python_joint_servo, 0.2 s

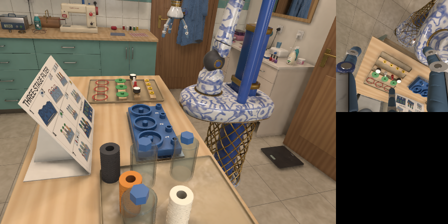R joints 1 -17 -45 108 -12 84 -133, 217 -252 306, 0 0 -100, 0 100 0, 142, tips 0 -82 147, 71 41 147, -71 41 147. Torso joints 524. Base. Camera 639 1057 552, -28 -83 -49, -96 27 9
arm.servo_j([0.014, -0.302, -0.781, 1.889, -0.212, 1.472, -2.321])
arm.gripper.move(0.142)
arm.move_thumb(0.000, -0.082, 0.147)
arm.move_index(0.071, 0.041, 0.147)
arm.move_middle(-0.071, 0.041, 0.147)
torso.move(0.524)
base.move(0.000, 0.000, 0.000)

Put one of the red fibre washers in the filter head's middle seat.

arm.servo_j([0.013, -0.279, -0.773, 1.896, -0.195, 1.451, -2.278])
arm.move_thumb(0.000, -0.077, 0.147)
arm.move_index(0.067, 0.039, 0.147)
arm.move_middle(-0.067, 0.039, 0.147)
